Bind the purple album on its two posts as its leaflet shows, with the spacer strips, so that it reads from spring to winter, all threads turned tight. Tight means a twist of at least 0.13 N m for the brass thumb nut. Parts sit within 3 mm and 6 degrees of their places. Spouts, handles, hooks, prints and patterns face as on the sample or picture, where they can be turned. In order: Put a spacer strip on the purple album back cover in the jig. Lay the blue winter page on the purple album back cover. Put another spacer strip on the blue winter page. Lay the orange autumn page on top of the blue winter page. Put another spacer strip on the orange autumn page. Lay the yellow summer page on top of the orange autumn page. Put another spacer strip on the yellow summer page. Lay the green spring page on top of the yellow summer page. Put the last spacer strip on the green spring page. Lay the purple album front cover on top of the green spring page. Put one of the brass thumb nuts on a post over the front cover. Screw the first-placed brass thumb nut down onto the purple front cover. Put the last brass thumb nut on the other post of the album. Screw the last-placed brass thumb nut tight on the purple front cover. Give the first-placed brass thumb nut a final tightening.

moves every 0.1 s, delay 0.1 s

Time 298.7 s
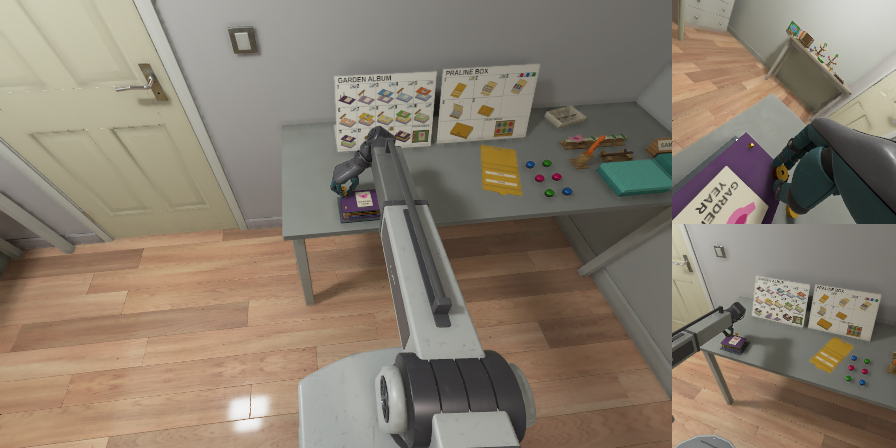C555 R507698422500600500403500478022t510528622i524562623m505568624r492529566l482531558e535643409

Rt504493500i500516500m501508499l500500510
Rt503495501i500510500m501504500l500500505
Rt502498500i500503499m501501500r500501503l500500505
Rt502499500i500499500m501498500r500501503l500500505
R501499500t501501500i500498500r499501506l500502506
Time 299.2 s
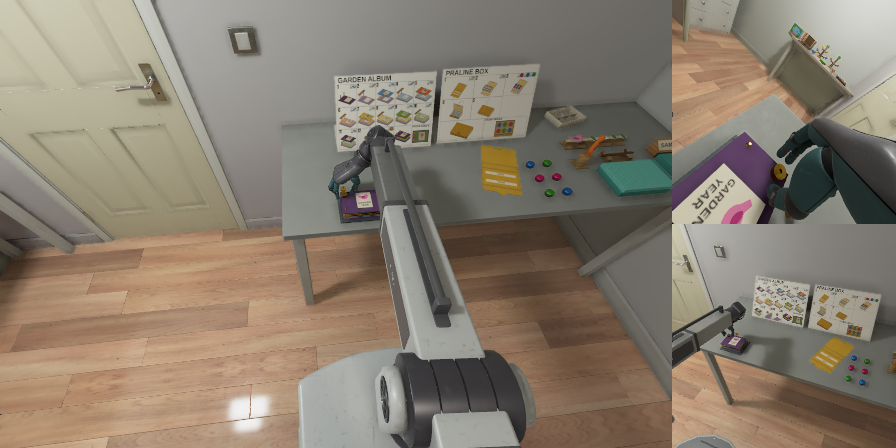C555 R507698423500600500403500477035t514523622i524573623m506573623r492531573l482531567e535643409

R501492500t501504500i500499500
R500486503t501510499i500497500m500496499r499500500l501501500
R499487513500502500500t501500500i500499500m500499500r500500501l501500501
R499493525500504500500t500497500
R498503536500506500500
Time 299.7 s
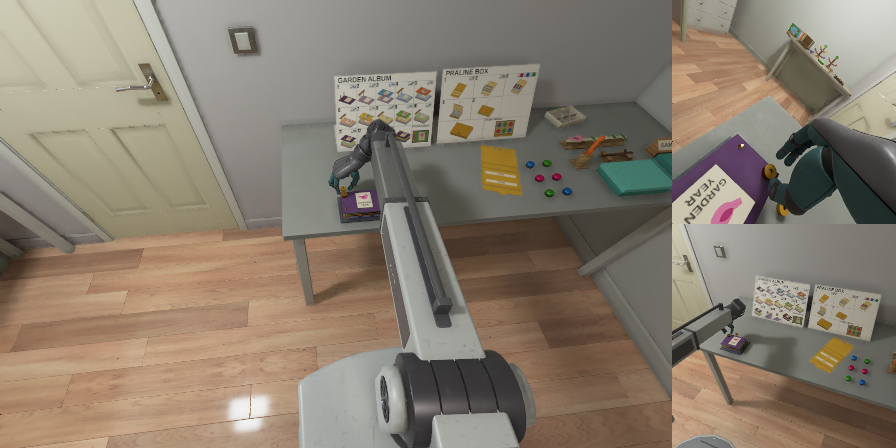C555 R507694427500600500402500480030t515526622i524571623m507571623r491531578l482532570e535639413

R498512540500506500500
R498514535500505500500
R499510526500504500500
R500504514501503500500
R500501505
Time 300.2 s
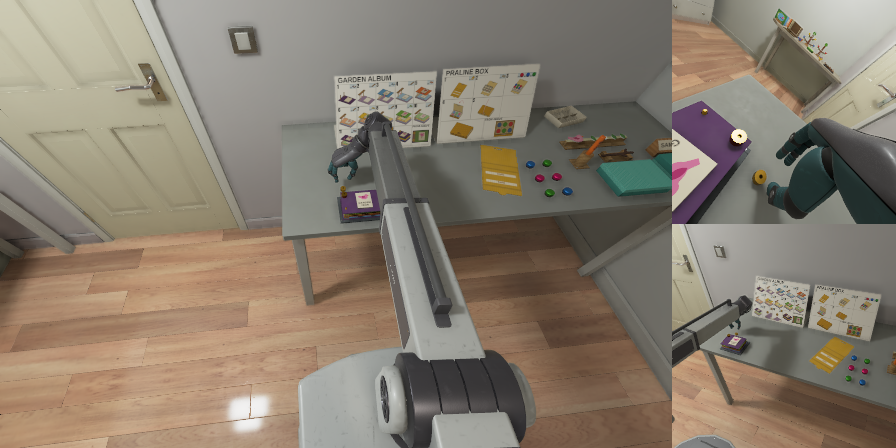C555 R506699442501600499401500488032t515524622i524571623m507571623r491531579l482532570e535643426

hold
hold
hold
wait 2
R502510496
R502519492500500501500
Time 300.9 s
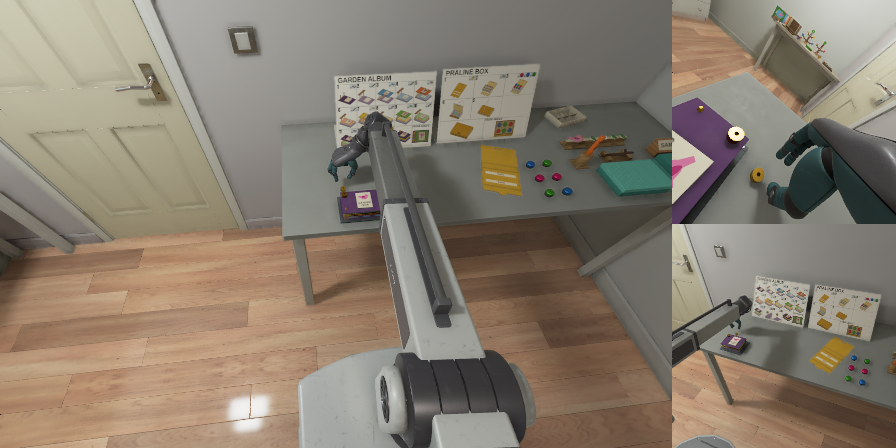C555 R506700442501600500401501489032t515524622i524571623m507571623r491531579l482532570e535644425

R502524492
R502522494
R502517496
R501512498
R500506500
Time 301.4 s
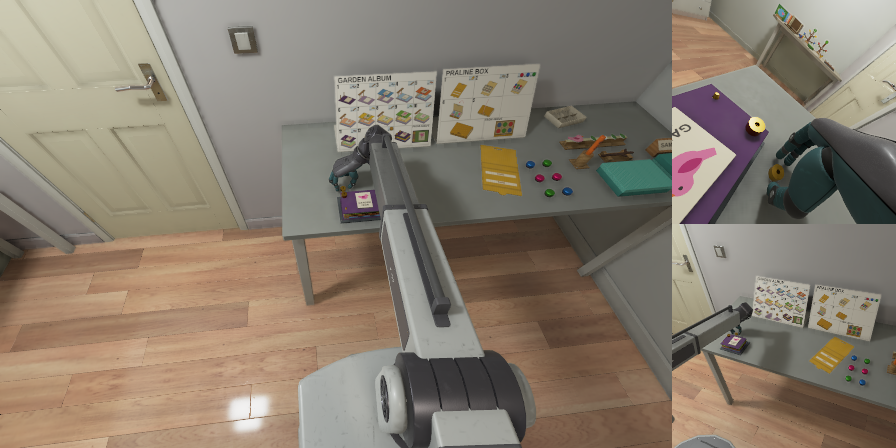C555 R507709439500600500401500489032t515524622i524571623m507571623r491531579l482532570e536653422

hold
hold
R500501501t500500501
R500499501t500501501i500498500m500499500
Rt500504500i500495500m500495500
Rt500505500i500495500
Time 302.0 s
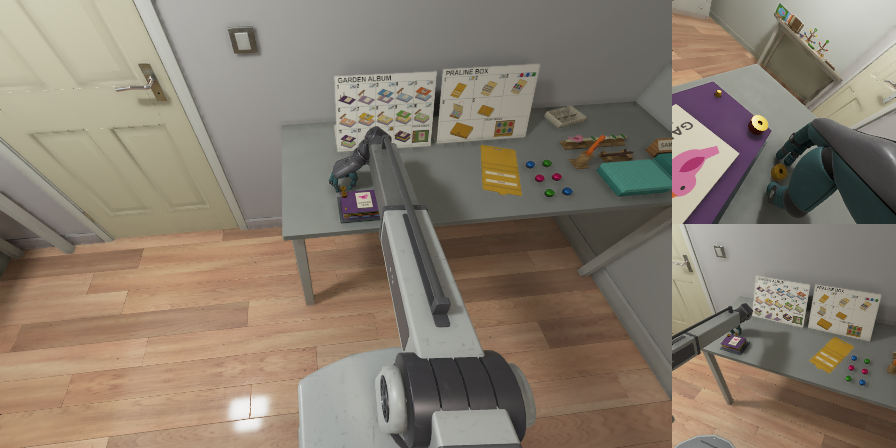C555 R506709439500600500401500489029t515525622i524569623m507569623r491531579l482532570e535653422

Rt500505500i500495500m500495500
Rt500505500i500495500m500495500
Rt500505500i500494499m500495500
Rt500505500i500495499m500495500
Rt500502500i500496499m500497500
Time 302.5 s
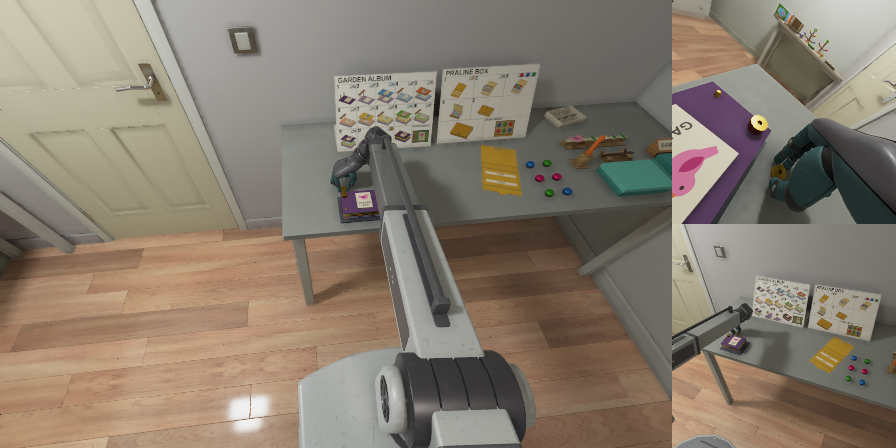C555 R506709439500600500401500489016t515531622i524561622m507562623r491531579l482532570e535653422

Rt500502499i500502500m500499499
Rt500509497i499500500m499496498r500500498l501500499
Rt501515495i499496499m499493497r500499496l501499497
Rt501514495m499492497r500499496l502499496
Rt500510496m500493497r500499496l502499496
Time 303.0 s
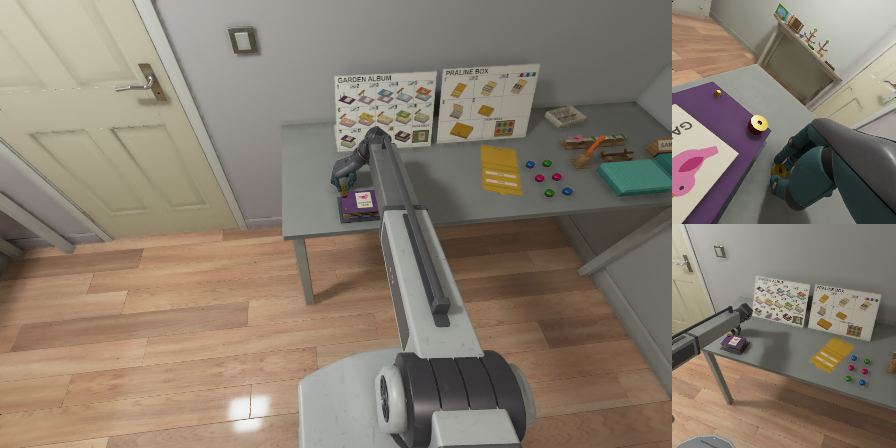C555 R506709439500600500401500489013t516534622i524561622m506562623r491530576l482531568e535653422

Rt500509497r500499496l502500496
Rr500499496l501499496
Rt500510496r500499496l501499496
Rt500511496r500499496l501500496
Ri499495499m500493497r500499496
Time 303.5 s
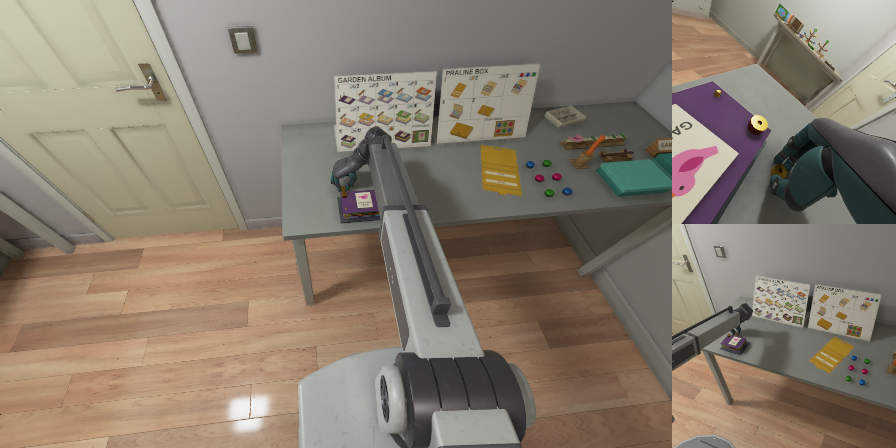C555 R506710439500600500401500489013t515533621i524561622m506561623r492529571l484530561e535653422

Rr500499496
Rt500512496r500499496l500500498
Rr500500496
R501498500m499492497l500501499
R501495500i499494499r500500497l500501499
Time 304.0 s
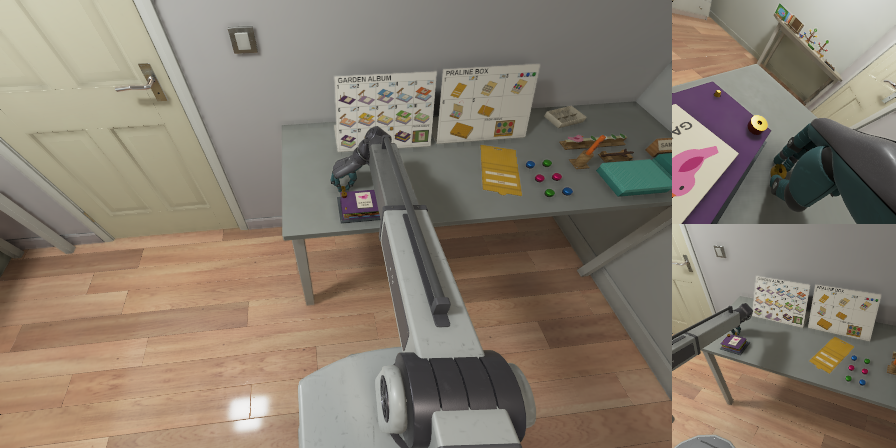C555 R506709439500600500401500489013t515533621i524561622m506561623r492528566l483530557e536653422

R500492500t501513496r500500497
R500490500
R500488500t501514495r500501498
R501487500
R501491500m500492497
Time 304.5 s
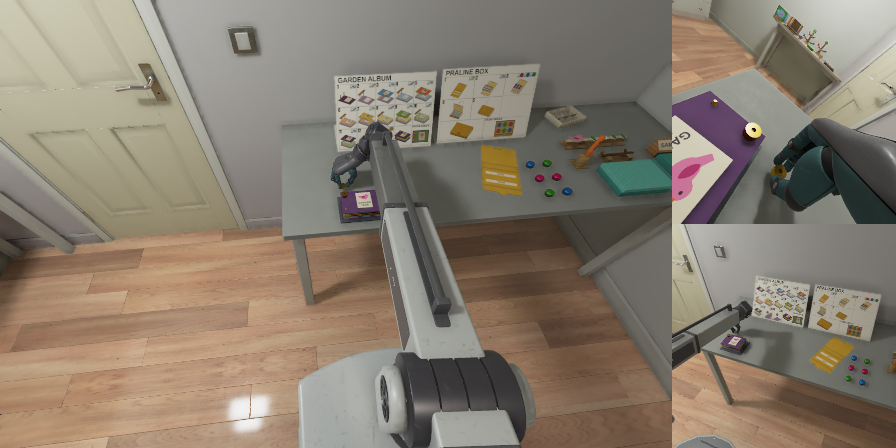C555 R506704439500600500401500489012t515533622i523560622m505561623r492529564l483531556e536648422

hold
hold
R500500501
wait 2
R500488493499494500500
R501475485499487500500
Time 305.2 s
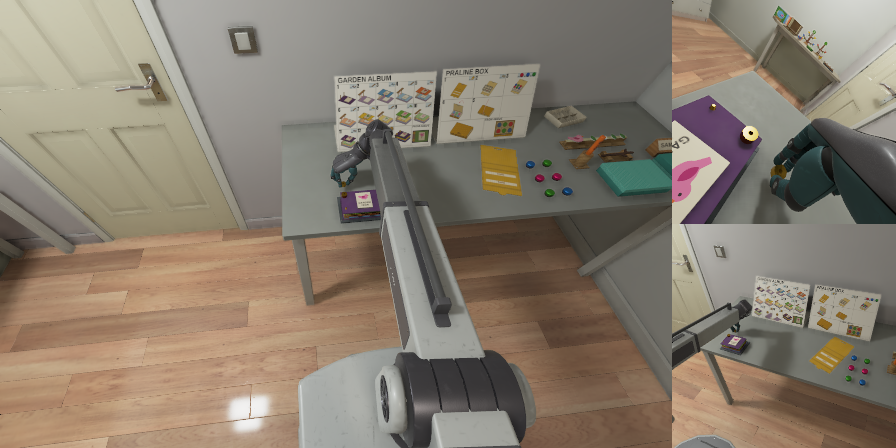C555 R506703439500600500401500488012t515533622i523560622m506561623r492529564l483531556e535646422

R501465477500480500500
R501463471499475500500
R500471466499471500500
R500485463499468500500
R500502462498467500500
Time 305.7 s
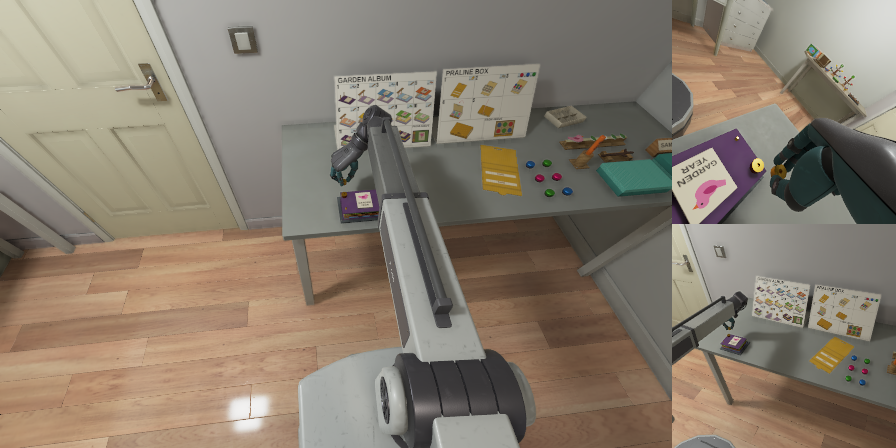C555 R507687425500600500414500449012t515533622i523560622m506561623r492529564l483531556e530633418

R500514465498469500500
R500518472498475500500
R500515479498482500500
R501509489499490500500
R501504496
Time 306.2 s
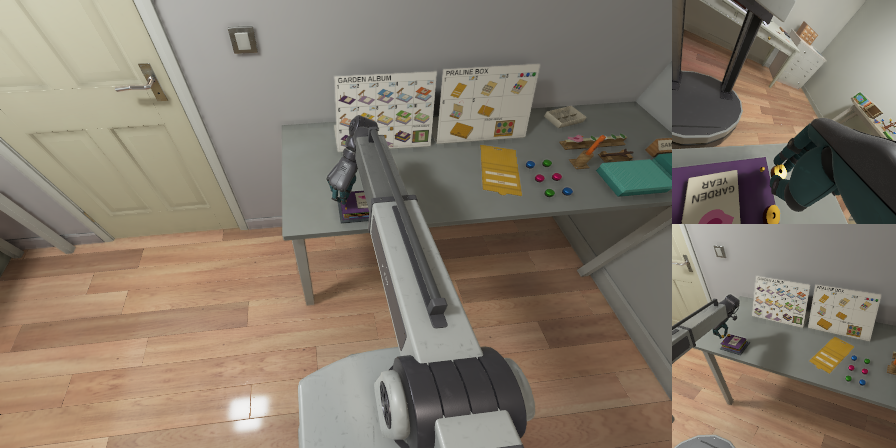C555 R507693410500600498444498417012t515533622i523560622m506561623r492529564l483531556e523639412

hold
Rt500514495i499494498
hold
hold
hold
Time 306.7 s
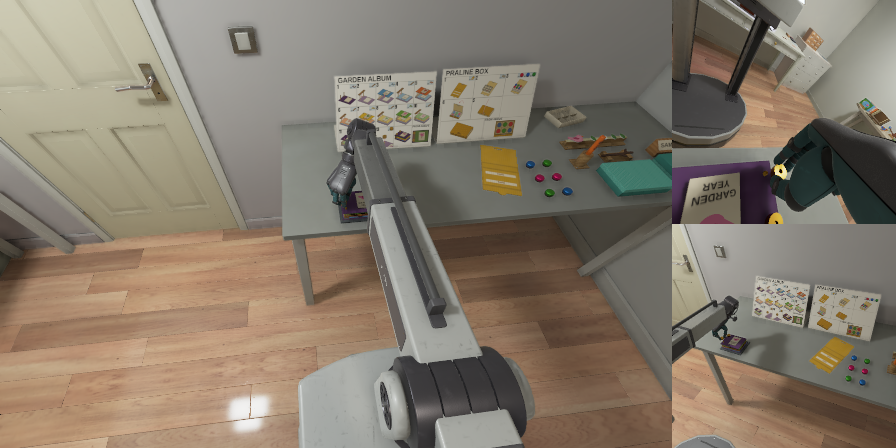C555 R507694410500600498445498417012t515533622i523560622m506561623r492529564l483531556e523639412

R505504499499500500500
R508507497
R507508497
R503507499
R501506500
